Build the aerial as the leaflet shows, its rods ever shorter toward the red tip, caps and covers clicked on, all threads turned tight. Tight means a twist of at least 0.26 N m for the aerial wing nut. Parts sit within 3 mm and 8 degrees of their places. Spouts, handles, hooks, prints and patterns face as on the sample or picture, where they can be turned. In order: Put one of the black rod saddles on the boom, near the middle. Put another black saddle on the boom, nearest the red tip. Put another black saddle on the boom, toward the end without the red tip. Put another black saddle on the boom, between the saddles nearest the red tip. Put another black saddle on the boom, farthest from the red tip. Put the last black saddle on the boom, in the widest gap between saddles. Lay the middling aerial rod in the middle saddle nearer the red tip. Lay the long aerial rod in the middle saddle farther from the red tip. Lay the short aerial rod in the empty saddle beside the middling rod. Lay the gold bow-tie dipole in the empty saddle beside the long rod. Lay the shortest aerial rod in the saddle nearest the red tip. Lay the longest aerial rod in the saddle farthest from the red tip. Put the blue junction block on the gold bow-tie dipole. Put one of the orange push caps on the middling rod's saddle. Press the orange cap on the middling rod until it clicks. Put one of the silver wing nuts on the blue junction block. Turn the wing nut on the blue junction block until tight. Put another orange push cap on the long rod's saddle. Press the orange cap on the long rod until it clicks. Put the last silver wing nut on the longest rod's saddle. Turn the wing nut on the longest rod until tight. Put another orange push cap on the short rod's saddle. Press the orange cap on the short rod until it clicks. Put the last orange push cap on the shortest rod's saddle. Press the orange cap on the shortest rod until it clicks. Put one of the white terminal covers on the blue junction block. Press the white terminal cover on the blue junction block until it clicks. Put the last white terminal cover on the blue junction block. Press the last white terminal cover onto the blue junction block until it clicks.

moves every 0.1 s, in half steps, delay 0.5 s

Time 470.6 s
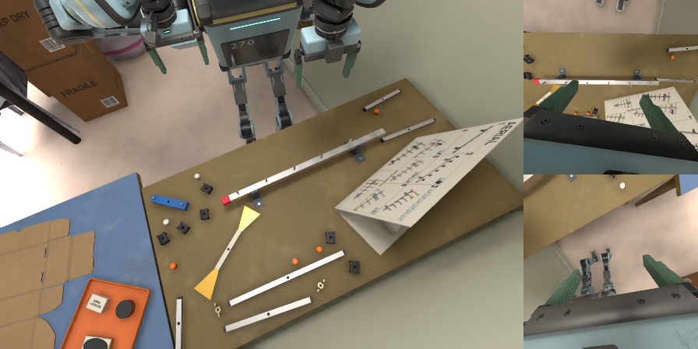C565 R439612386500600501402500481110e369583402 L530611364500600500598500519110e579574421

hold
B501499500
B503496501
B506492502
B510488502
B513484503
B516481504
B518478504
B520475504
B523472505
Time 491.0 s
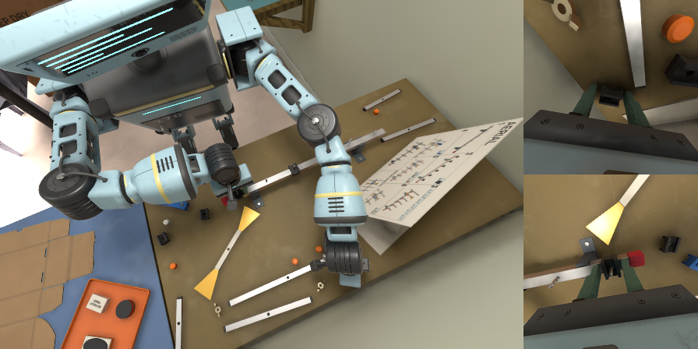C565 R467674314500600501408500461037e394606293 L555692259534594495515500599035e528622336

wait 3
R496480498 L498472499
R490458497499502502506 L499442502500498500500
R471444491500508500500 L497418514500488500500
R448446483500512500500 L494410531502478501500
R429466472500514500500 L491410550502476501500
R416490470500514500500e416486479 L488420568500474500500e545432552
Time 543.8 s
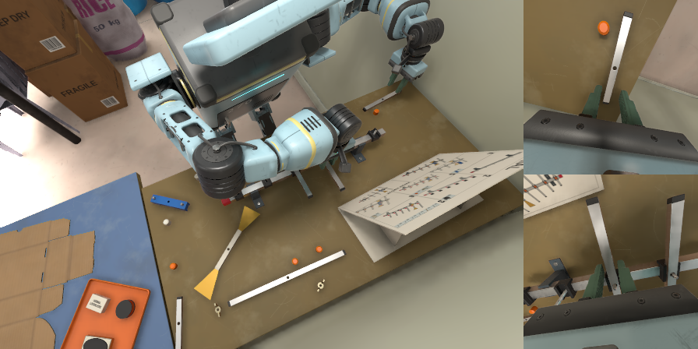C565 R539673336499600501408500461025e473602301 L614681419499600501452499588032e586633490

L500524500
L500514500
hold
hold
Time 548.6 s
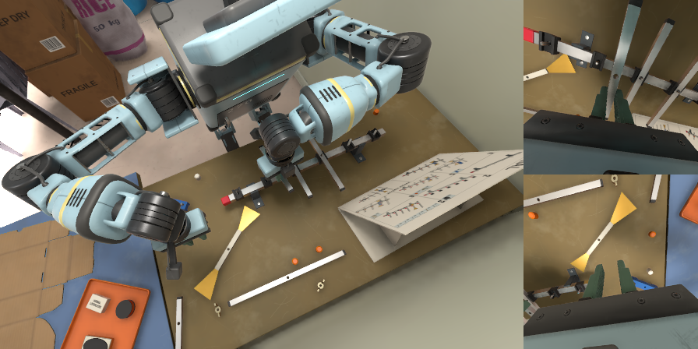C565 R447648275500600500408500461025e375604298 L499660318501600501589499546014e566597354

hold
hold
hold
L500508500
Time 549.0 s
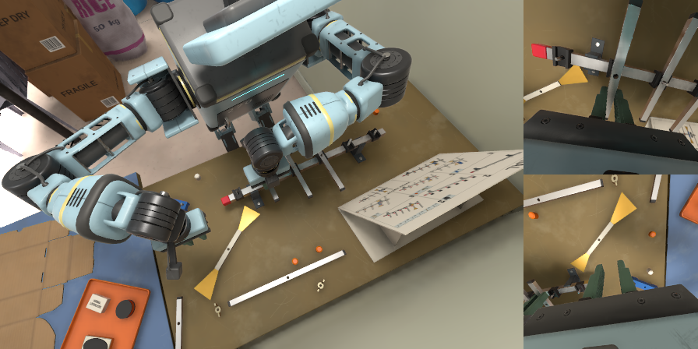C565 R448648275500600500408500461025e375604298 L494664316501600501592499540014e561600351

L500514500
L500516500e502500501
L500512500
L500510500
L500512500
L500514500
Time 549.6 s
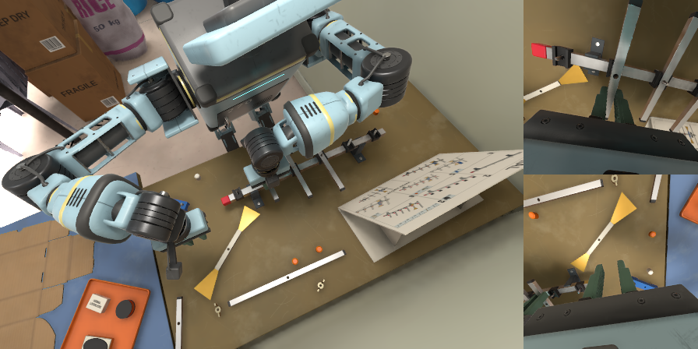C565 R448648275500600500408500461025e375604298 L494665316501600501592499540014e561601351

L500516500
L500516500
L500516500
L500514500
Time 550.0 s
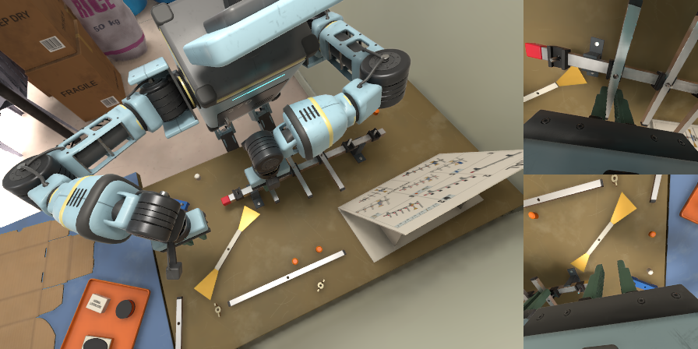C565 R447648275500600500408500461025e375604298 L494668316501600501592499540014e561601351

L500510500
hold
hold
L500504500500500500511
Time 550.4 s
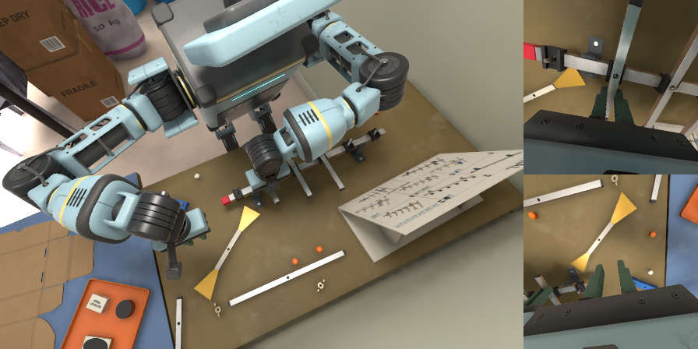C565 R448648275500600500408500461025e375604298 L494671316501600501592499540014e561603351

hold
hold
hold
hold
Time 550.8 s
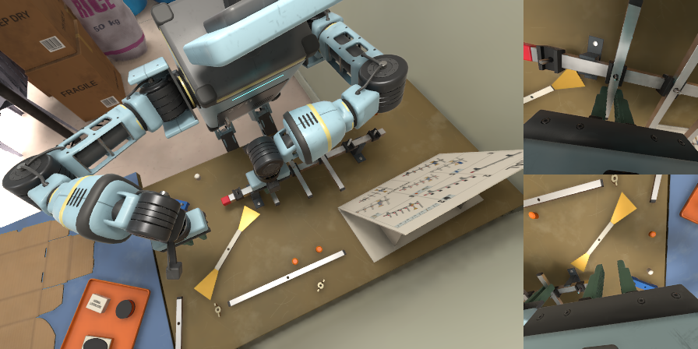C565 R448648275500600500408500461025e375604298 L494673316501600501592499540014e561604351

hold
L500478500
L503456499500502500507
L517444490498512499500
L534440479500524500500
L549444468500528500500
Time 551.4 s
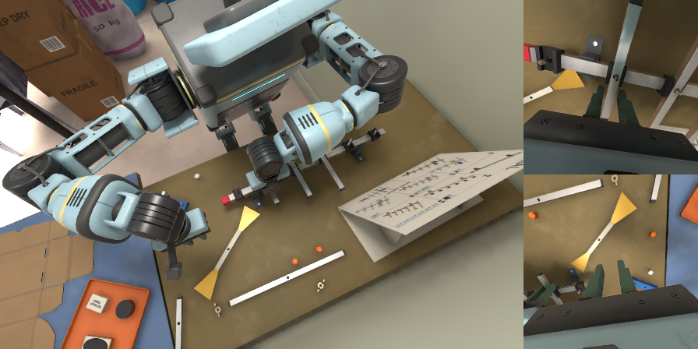C565 R448648275500600500408500461025e375604298 L494673316501600501592499540025e561604350

L557450464500528500500
L555462465500526500500
L551474467500524500500
L539492476500518500500
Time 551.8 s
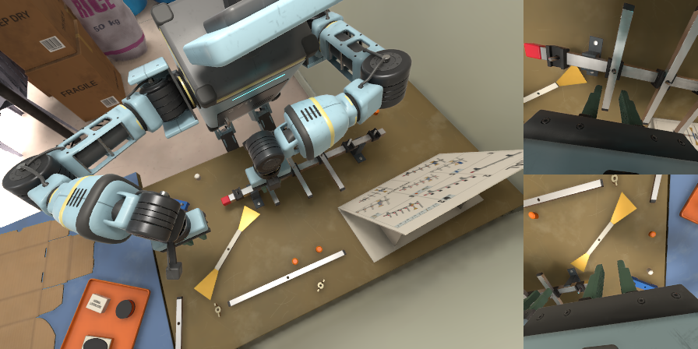C565 R447648275500600500408500461025e375604298 L496664314501600500594499534032e563599353

L526508484500514500500
L511510491
L502504497
hold
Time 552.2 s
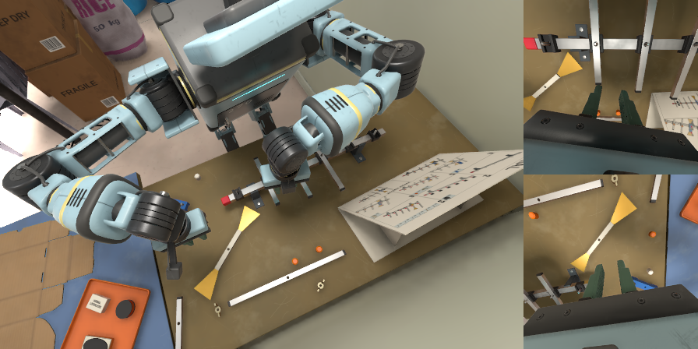C565 R448648275500600500408500461025e375604298 L509653306500600501599500511032e568598355

hold
hold
B500496497
B499490494
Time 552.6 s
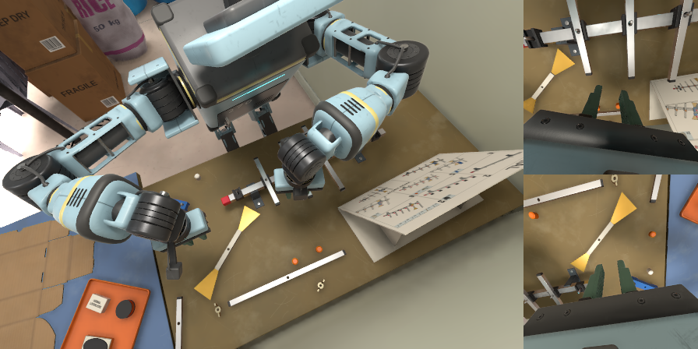C565 R448648275500600500408500461025e375604298 L513655304500600501600500505032e570600356

B498484491
B497479488
B496474485
B496471483
B496468481
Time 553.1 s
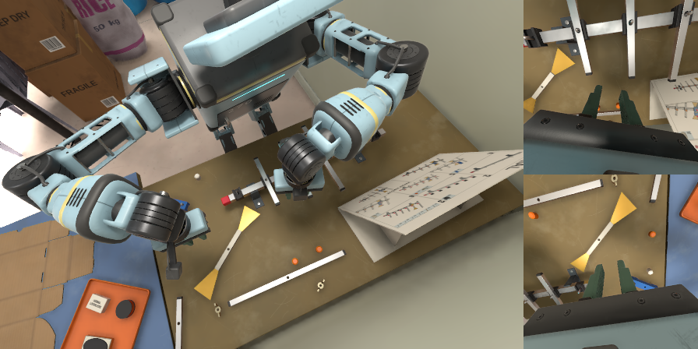C565 R445648275500600500408500461025e373604298 L511655303500600500600500505032e568600354

B496466480
B495465479
B495465479
B495465479
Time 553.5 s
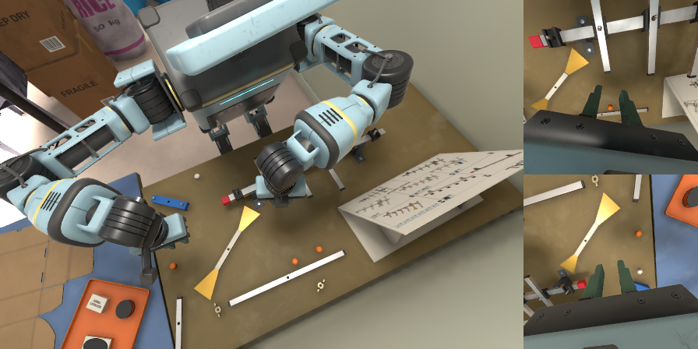C565 R429648272500600500406500465025e358604298 L495655297500600500600500500032e555600346

B495465479
B495467480
B496470482
B496473484
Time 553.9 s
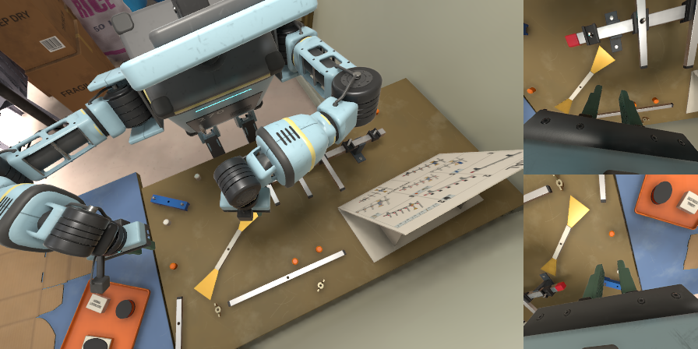C565 R405648269500600500404500471025e336604300 L473655290500600501600500494032e536600335

B497477486
B498482489
B498487492
B499492495
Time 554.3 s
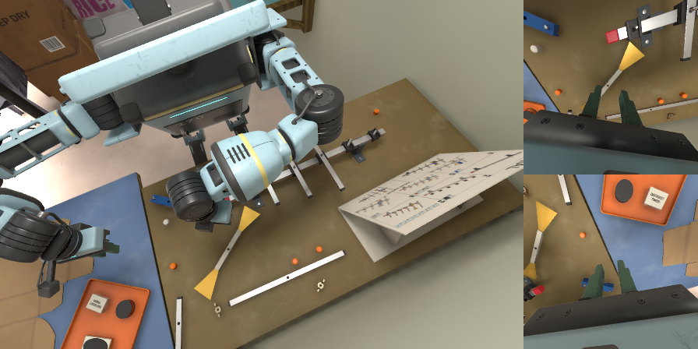C565 R385648268500600500403500477025e316604303 L454655285500600501599500488032e517600326

hold
hold
L503500497
L513504488500506500500
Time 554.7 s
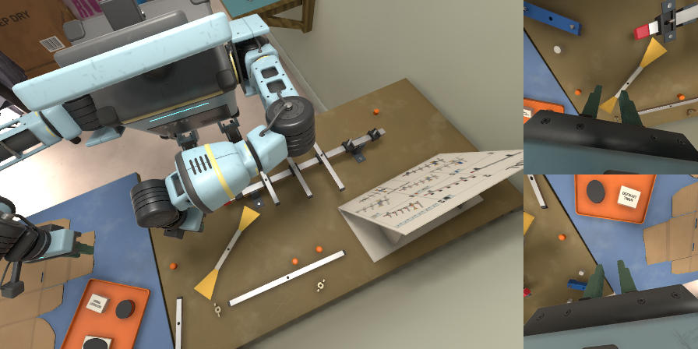C565 R370648268500600500402500481025e304604305 L440655282501600501599500484032e506600321

L522510477500512500500
L533530466500518500500
L542552461500522500500
L545568458500524500500
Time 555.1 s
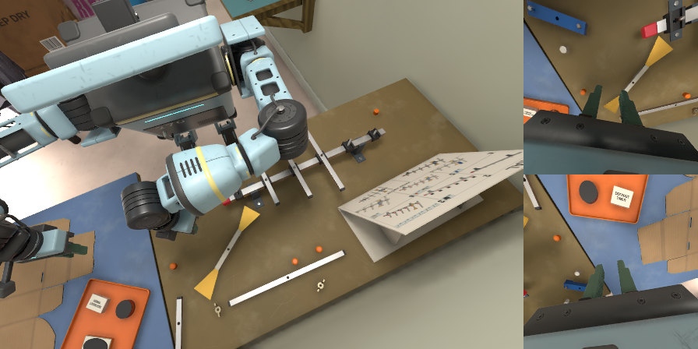C565 R369648268500600500402500481025e304604305 L439655282500600500599500484032e506600320

L543572459500524500500
L536568465500522500500
L530562473498520499500
L520550482498516499500
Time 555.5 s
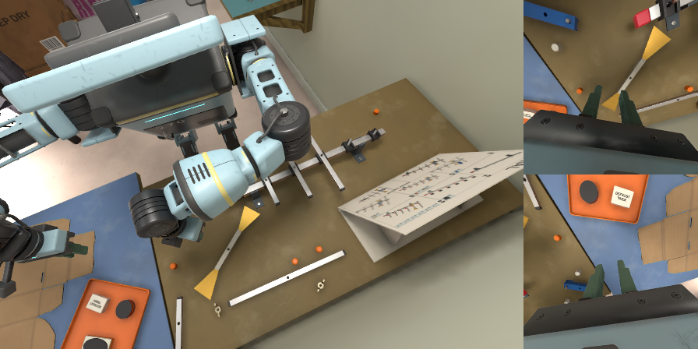C565 R369648268500600500402500481025e303604305 L444659276500600501596500474032e508605320

L511538489500512500500
L504522495
hold
hold
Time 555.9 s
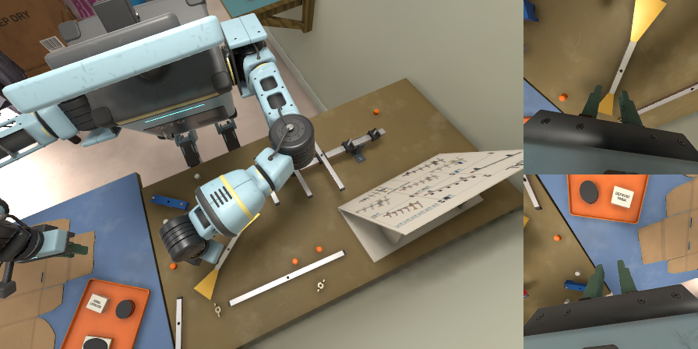C565 R369648268500600500402500481025e303604305 L453674268500600501590500457032e510614319

hold
hold
hold
L498500499
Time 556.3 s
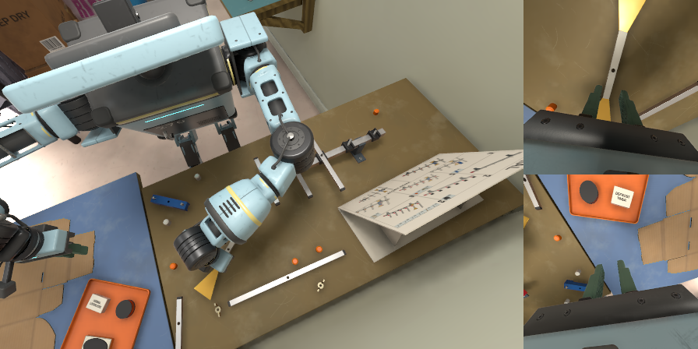C565 R369648268500600500402500481025e303604305 L455681266500600501587500451032e510617319

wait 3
L496518498
L494536498498502499500
L496544498
L498542499500502500500
